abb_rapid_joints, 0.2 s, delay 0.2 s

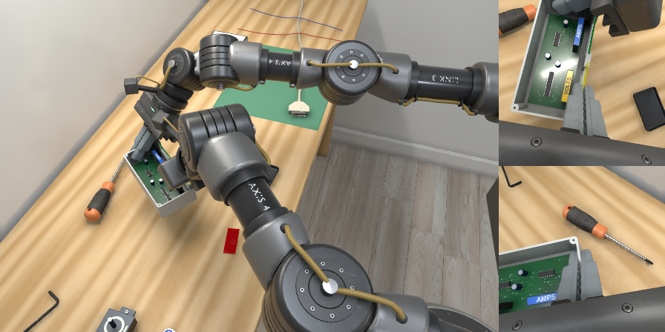R joints 98 -3 -126 15 -31 46 -84, 844 -88 113, 47 49 -73, 75 -66 4, 2. L joints 100 3 -84 56 -66 -2 -75, 716 -38 139, 42 -40 -81, -66 -75 4, 1. Torso joints 568. Camera 458 441 747, 17 -64 -75, -97 -24 -1
T_ROB_R: MoveAbsJ [97.7,-2.6,-126.3,14.8,-31.0,46.3,-84.0], vmax, fine, tool0;
T_ROB_R: g_MoveTo 1.9;
T_ROB_L: MoveAbsJ [100.3,2.5,-83.8,56.4,-66.4,-1.8,-75.4], vmax, fine, tool0;
T_ROB_L: g_MoveTo 0.7;
Set_torso [568.0];

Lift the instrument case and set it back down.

T_ROB_R: MoveAbsJ [97.8,-2.6,-126.2,14.9,-31.1,46.5,-84.0], vmax, fine, tool0;
T_ROB_R: g_MoveTo 0.4;
T_ROB_L: MoveAbsJ [98.4,3.4,-83.9,58.9,-64.6,-3.9,-74.9], vmax, fine, tool0;
T_ROB_L: g_MoveTo 0.3;
